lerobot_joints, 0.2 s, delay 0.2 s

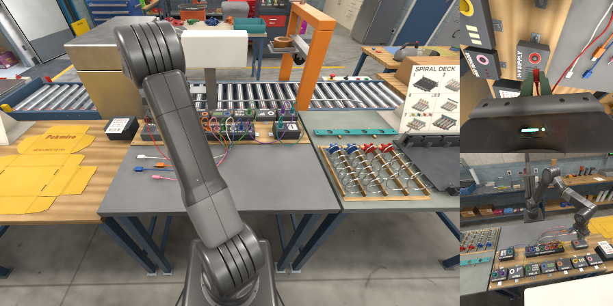R joints -32 46 58 13 70 102, 607 322 961, -2 24 -97, -96 -27 -5, 13. Torso joints 407. Base. Head 0 45. Camera -87 2 1452, 71 0 -71, 0 -100 0
{"j1.pos": -31.9, "j2.pos": 45.6, "j3.pos": 57.7, "j4.pos": 13.1, "j5.pos": 70.5, "j6.pos": 101.9, "grip.pos": 11, "t1.pos": 407.5, "forward.pos": 0.0, "left.pos": 0.0, "turn_left.pos": 0.0, "pan.pos": 0.1, "tilt.pos": 44.9}

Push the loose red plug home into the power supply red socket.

{"j1.pos": -24.2, "j2.pos": 45.9, "j3.pos": 58.3, "j4.pos": 32.3, "j5.pos": 70.6, "j6.pos": 91.5, "grip.pos": 0, "t1.pos": 407.5, "forward.pos": 0.0, "left.pos": -0.1, "turn_left.pos": 0.0, "pan.pos": 0.1, "tilt.pos": 44.9}
